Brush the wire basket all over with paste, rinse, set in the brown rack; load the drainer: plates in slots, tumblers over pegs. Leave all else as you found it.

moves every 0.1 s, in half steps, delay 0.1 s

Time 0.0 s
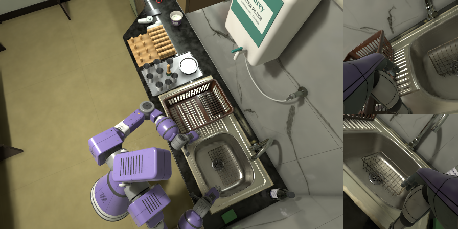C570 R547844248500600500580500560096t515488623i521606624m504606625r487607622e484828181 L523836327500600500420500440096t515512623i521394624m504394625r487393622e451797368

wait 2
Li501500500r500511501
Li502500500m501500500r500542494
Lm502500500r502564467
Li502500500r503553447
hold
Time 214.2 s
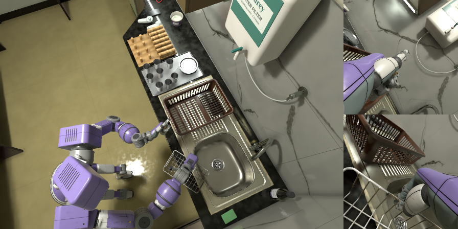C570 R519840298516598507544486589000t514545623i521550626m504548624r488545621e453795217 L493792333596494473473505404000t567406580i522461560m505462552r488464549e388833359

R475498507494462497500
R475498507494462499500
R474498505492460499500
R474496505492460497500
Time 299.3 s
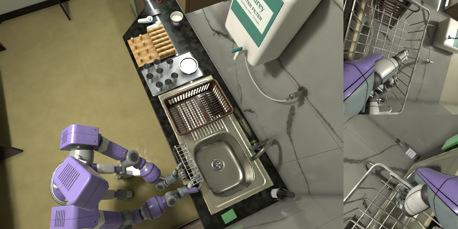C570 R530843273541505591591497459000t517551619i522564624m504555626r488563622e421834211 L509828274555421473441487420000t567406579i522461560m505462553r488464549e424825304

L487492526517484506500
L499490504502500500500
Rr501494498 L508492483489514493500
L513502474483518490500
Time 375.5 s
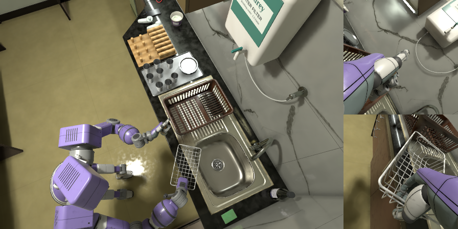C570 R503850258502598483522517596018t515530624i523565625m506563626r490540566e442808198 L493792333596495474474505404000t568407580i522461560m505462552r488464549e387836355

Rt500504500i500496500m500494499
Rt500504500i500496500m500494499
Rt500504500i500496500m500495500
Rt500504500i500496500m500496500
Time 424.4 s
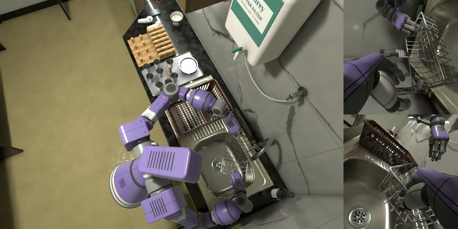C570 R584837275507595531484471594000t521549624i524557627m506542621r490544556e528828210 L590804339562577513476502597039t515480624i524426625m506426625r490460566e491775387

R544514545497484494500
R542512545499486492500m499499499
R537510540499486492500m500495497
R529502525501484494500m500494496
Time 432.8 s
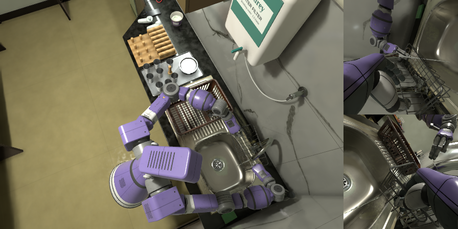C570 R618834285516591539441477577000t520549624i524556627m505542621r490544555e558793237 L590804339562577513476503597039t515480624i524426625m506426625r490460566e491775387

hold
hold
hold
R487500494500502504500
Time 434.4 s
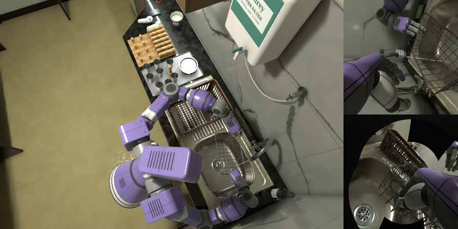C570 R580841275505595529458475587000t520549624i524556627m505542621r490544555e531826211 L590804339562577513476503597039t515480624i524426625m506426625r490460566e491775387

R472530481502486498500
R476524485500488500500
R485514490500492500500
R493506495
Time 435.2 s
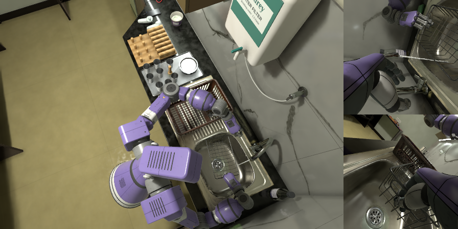C570 R575847271503596529450476583000t520549624i524556627m505542621r490544555e527828207 L590804339562577513476503597039t515480624i524426625m506426625r490460566e491775387

L537544475504498500500
L553560459506496499500
L562566448508496497500
L567570441508496497500e560520434
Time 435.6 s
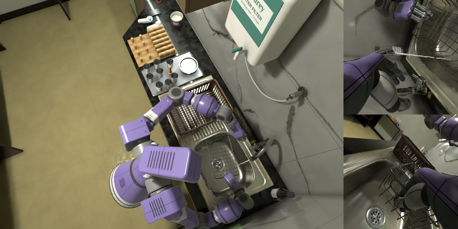C570 R575847271503596529450476583000t520549624i524556627m505542621r490544555e527828207 L601816331562576517475499597040t515480624i524426625m506426625r490460566e501780378

L566568444506494497500
L567568441504494498500
L566570446504494498500
L563568454504494498500
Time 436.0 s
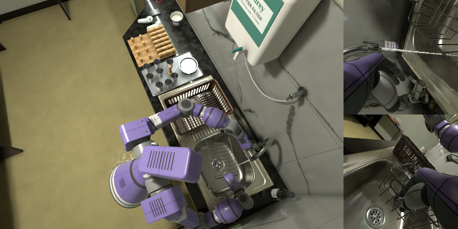C570 R575847271503596529450476583000t520549624i524556627m505542621r490544555e527828207 L615831319562575522471496595040t515480624i524426625m506426625r490460566e513786360

L558564467504496498500
L549560486
L535550504
L520530512502500500500
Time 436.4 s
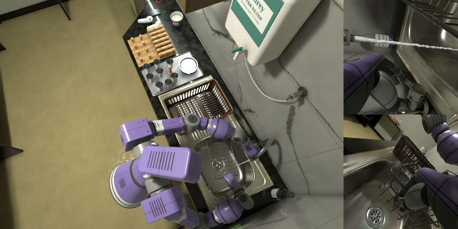C570 R575847271503596529450476583000t520549624i524556627m505542621r490544555e527828207 L625843315562574524469495595039t515480624i524427625m506426625r490460566e519791339

R500500500 L509504511504500500500
L504490514506498501500i500497501
L500482514506498501500
L496478513
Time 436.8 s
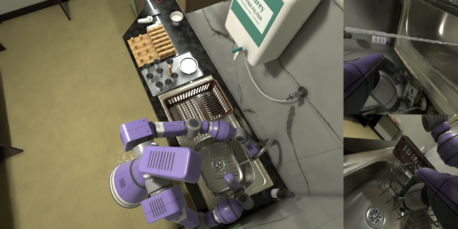C570 R575847271503596529450476583000t520549624i524556627m505542621r490544555e527828207 L626841318562574527469492595040t515480624i524425626m506426625r490460566e520789338

L494482515504500501500i500501500
L492486517504500501500
L492488519504500501500
L491490521
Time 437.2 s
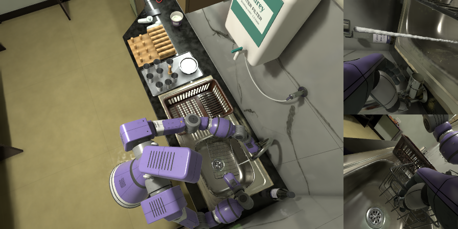C570 R575847271503596529450476583000t520549624i524556627m505542621r490544555e527828207 L625838321561573529469489594040t515480624i523425626m506426625r490460566e519788344

L490492519502500502500
L493496511
L499496504502500500500
L500492496
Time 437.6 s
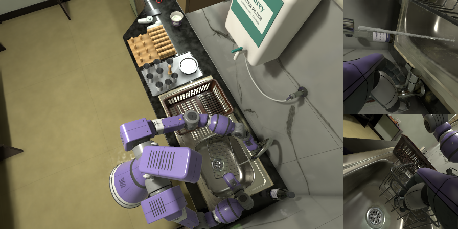C570 R575847271503596529450476583000t520549624i524556627m505542621r490544555e527828207 L623837324561573530469487594040t515480624i523426626m506426625r490460566e518788348

L499482492
L495468495e498476518
L490458497
L490472499
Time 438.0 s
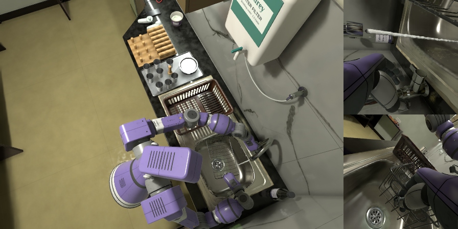C570 R575847271503596529450476583000t520549624i524556627m505542621r490544555e527828207 L622831323561573531469487594040t515480624i524426626m506426625r490460566e517783351

L494490501
hold
hold
hold
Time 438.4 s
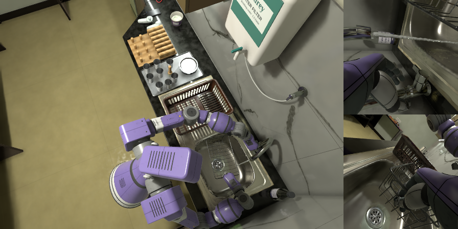C570 R575847271503596529450476583000t520549624i524556627m505542621r490544555e527828207 L622830323561573530469487594040t515480624i524426626m506426625r490460566e517783353

hold
hold
R500502500 L498500498t500501500
R500514496 L483504494496506499500t500506500i500494500m500494500
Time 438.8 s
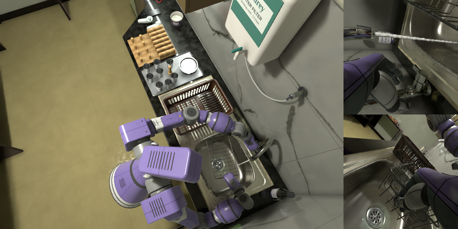C570 R575847271503596529450476583000t520549624i524556627m505542621r490544555e527828207 L621830323561573530469487594040t515481624i524426626m506426625r490460566e517783353

R497530492 L465508490494512497500t500510500i500490500m500490500
R497542488 L449516492496512499500
R497546488 L441520493500512498500
R499546488 L448534488507512493500
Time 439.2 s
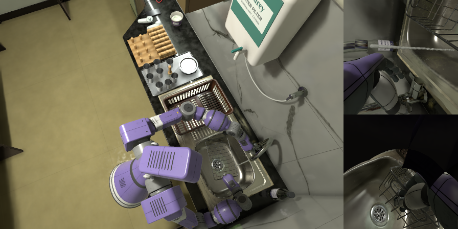C570 R574856269503596529450476583000t520549624i524556627m505542621r490544555e524830206 L612833321565573523476490597059t515490624i524416626m506416625r490460566e511786364

R499538490 L468548484515514488500
R499520494 L499554478522512483500
L523554477524510481500
R500498498 L534548480522510481500
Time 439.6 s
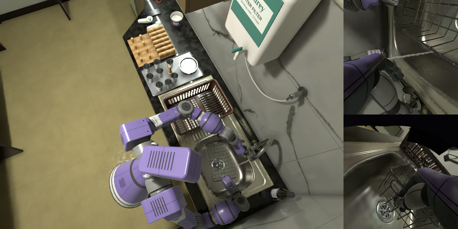C570 R574861268503596529450476583000t520549624i524556627m505542621r490544555e523830206 L611843317575561527483479596060t515490624i524416626m506416625r490460566e510792363

L536544485518508484500
L534532498511504491500e519506457
L529524507
L526514511
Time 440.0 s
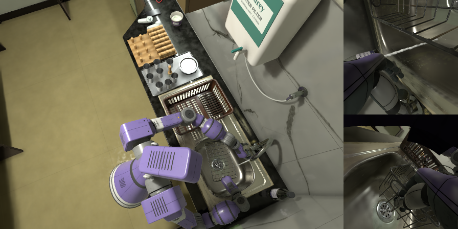C570 R574861268503596529450476583000t520549624i524556627m505542621r490544555e523830206 L618850316580552529485471595060t515490624i524416626m506416625r490460566e513794353

L519508510
L517500508
L515498506
L508490503498498502500
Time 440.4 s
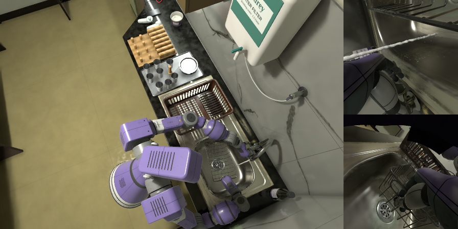C570 R574861268503596529450476583000t520549624i524556627m505542621r490544555e523830206 L622851317580553529485472595060t515490624i524416626m506416625r490460566e515795349

L504482500497498504500
L502472500495498507500
L500470502493496509500
L499470506491496509500m499501500
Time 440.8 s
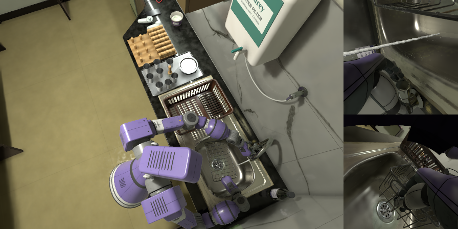C570 R574861268503596529450476583000t520549624i524556627m505542621r490544555e523830206 L622847318577558528485474595060t515490624i524416626m507415625r490460566e516792349

L499472508491498509500
L496474513491498509500
L492478517493496509500m498503499
L493480521493496509500
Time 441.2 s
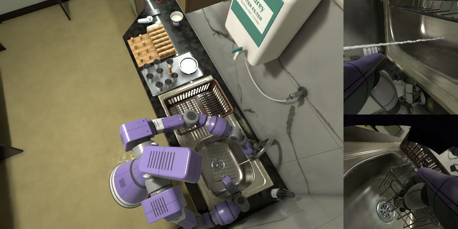C570 R574861268503596529450476583000t520549624i524556627m505542621r490544555e523830206 L621842320572564526484478596061t515491624i524415626m507413626r490460566e516789351

L491484523493498509500m499504499
L491490525493498509500m500504499
L491494523493498507500i500503499
L494498517i500504499
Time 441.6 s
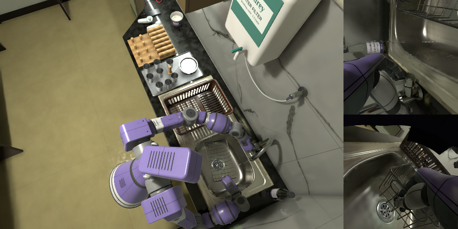C570 R574861268503596529450476583000t520549624i524556627m505542621r490544555e523830206 L619839324567570524484482597063t515491624i524413625m505413625r490460566e515788354

L497500510498500502500i499505500m500506500
L500494500500500502500i499504500
L499484494m501510499
L489468493i499504500e497474523
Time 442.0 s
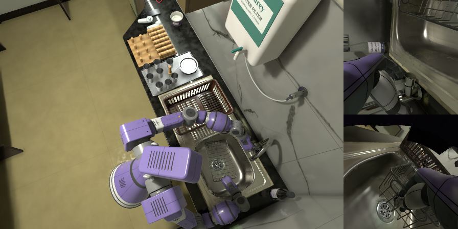C570 R574861268503596529450476583000t520549624i524556627m505542621r490544555e523830206 L619837323567571523485483597060t515491624i524417625m506414626r490460566e515787354

L482460498m501508499
L484472500i500499500m500504499
Li500498500m500497500
R500500500 Li500497500m500495500
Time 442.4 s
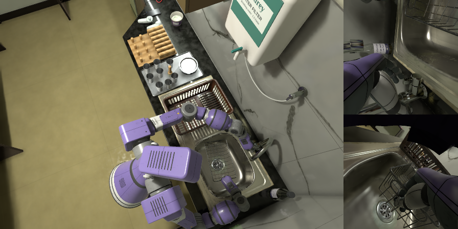C570 R574861268503596529450476583000t520549624i524556627m505542621r490544555e523830206 L617832323566571523484483597057t515491624i523417625m506421624r490460566e514783359

Lm500495501
hold
Le498514498
Le495530495
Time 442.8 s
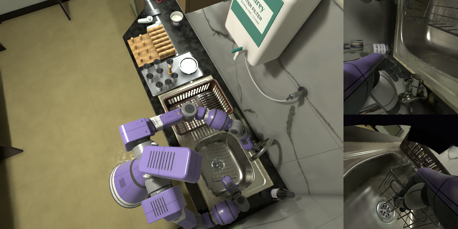C570 R574861268503596529450476583000t520549624i524556627m505542621r490544555e523830206 L617832323567571523484483597060t515490624i523416625m506416625r490460566e514784358

Le495538491
Le494540487
Le496540484
Le496538480
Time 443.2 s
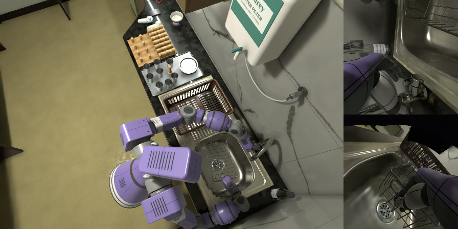C570 R574861268503596529450476583000t520549624i524556627m505542621r490544555e523830206 L617832323566571523484483597060t515490624i523416625m506416625r490460566e513792356

Le497536476
L500498500e497532474
Le499532472
L500500500e499526476
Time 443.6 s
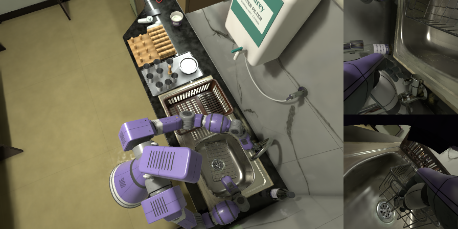C570 R574861268503596529450476583000t520549624i524556627m505542621r490544555e523830206 L617832323567571523485483597060t515490624i523416625m506416625r490460566e512800350

Le498514486
hold
hold
hold
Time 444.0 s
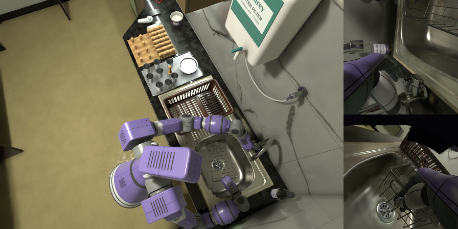C570 R574861268503596529450476583000t520549624i524556627m505542621r490544555e523830206 L617832323567571523484483597060t515490624i523416625m506416625r490460566e512801348

L491486511498498500500t500493500i500506500m500506500
L479468527498494502500t500488500i500511500m500511500
L466452549497490504500t500488500i500512500m500512500
L455444564495488505500i500503500m500503499
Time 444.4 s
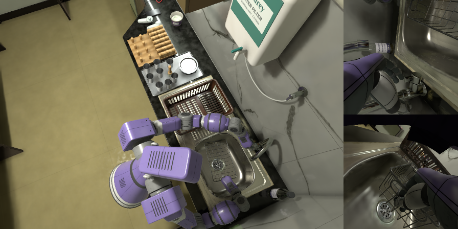C570 R574861268503596529450476583000t520549624i524556627m505542621r490544555e523830206 L613826329564572525481484597041t515481624i523425625m506425625r490460566e510802354

L447450577491484507500t500501500i500501500m500501500
L442462584489478509500t500501500m500501500
L440472584487472510500t501490498i500507499m500508499r500500499
L436476586485468512500t500499500i500501500m500501500r500500501
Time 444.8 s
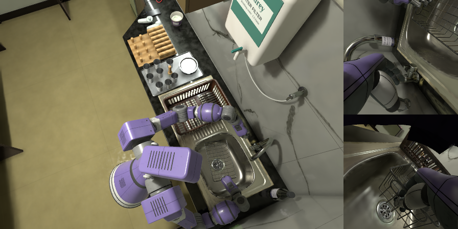C570 R574861268503596529450476583000t520549624i524556627m505542621r490544555e523830206 L600817346556578529466490593036t515478624i523427625m506428625r490460566e501803367

R500496502502504500500 L436480584485468512500t500494500i500503500m500503500r500499500
R499492504502508502500 L436484586485466510500t499504501i500499501m500498501r500500501
R497486508502514504500e488510503 L434486585485466510500
R496482513500520504500 L432488583485466510500
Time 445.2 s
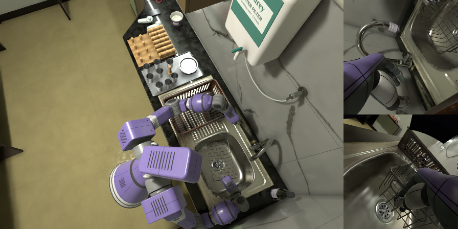C570 R574859269504596529455475586000t520549624i524556627m505542621r490544555e521831206 L585813365542585532444496583033t515477624i523428626m506429625r490460566e490804378

R494478515500522504500 L432490583485466508500
R494476513502522504500 L430494583485464506500
R491472511502522504500 L429496581485464506500
R489470511502522504500 L427498581485466506500
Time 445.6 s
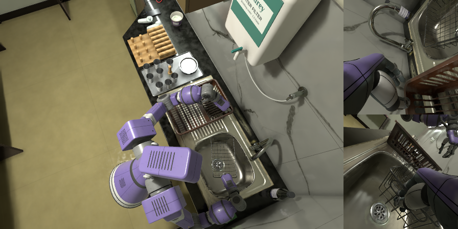C570 R573854272506596528471475592000t520549624i524556627m505542621r490544555e518833205 L570812383529590531425502566034t515478624i523428626m506429625r490460566e477805386

R489466511502522504500 L426502584486464504500
R485466510502522504500 L425504580486464502500
R483462510502522502500 L425506578486464502500
R483460510502522502500 L425508578486466504500
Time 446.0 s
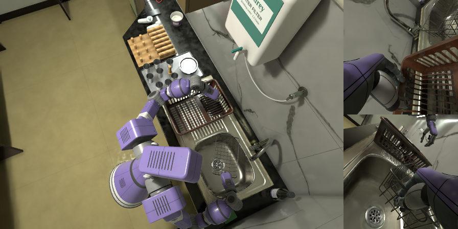C570 R570847274508596527488474596000t520549624i524556627m505542621r490544555e514834204 L553813401520594527410507543034t515478624i523428626m506429625r490460566e461805392

R481456512504524503500 L423510580488464503500
R481456512504524503500 L421510580488464501500
R482458514502522502500e491508509 L423510576488464501500
R482458516502522502500e496508515 L421512578488464501500
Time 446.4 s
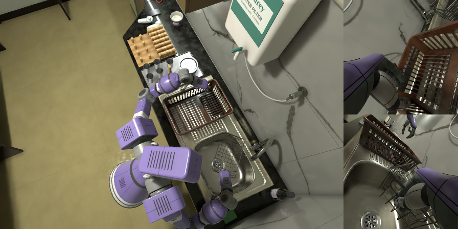C570 R566838277511596527505473596000t520549624i524557627m505542621r490544555e511836204 L536815418512597522402508516034t515478624i523428626m506429625r490460566e445803394

R486462518502522502500e500506514 L423514576488464501500
R488464518502520502500e504504516 L423514578488464501500
R490472515502516502500 L421514578490464501500
R493484511502512502500 L423514578490464499500
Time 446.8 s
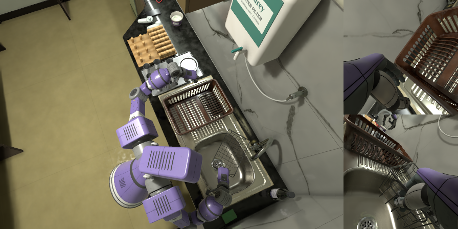C570 R563831280513596525520473594000t520549624i524556627m505542621r490544555e512837207 L519818434506599516401508489034t515478624i523428626m506429625r490460566e433802394

R497492504 L423514578490464501500
R500496502 L423514578490464501500
L421512580488462501500
L423512580488462501500
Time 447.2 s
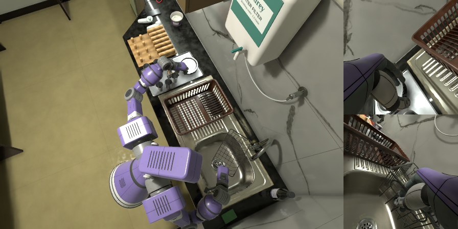C570 R563830281513596525523473593000t520549624i524556627m505542621r490544555e512837208 L502821451503600508408506462034t515478624i523428626m506429625r490460566e427800393

L425510580490464503500
L427508579490466503500
L443504561492474503500
L461502543494482503500
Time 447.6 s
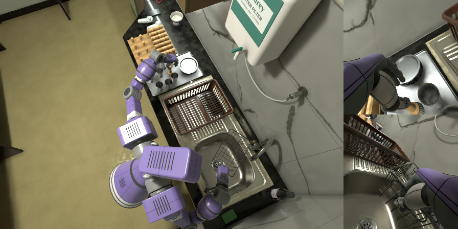C570 R563830281513596525522473594000t520549624i524556627m505542621r490544555e512837208 L487823467500600501420501440034t515478624i523428626m506429625r490460566e427795395

L482502520498490500500
hold
hold
hold
